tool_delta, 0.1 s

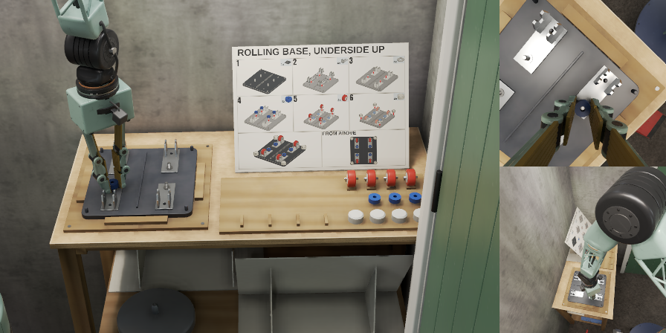R -341 1091 1492, 0 100 0, -83 0 -56, 24. Base. Camera 1145, -1 58 81, 100 2 0

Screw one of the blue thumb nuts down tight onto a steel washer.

R499500500500500541490 B500500500
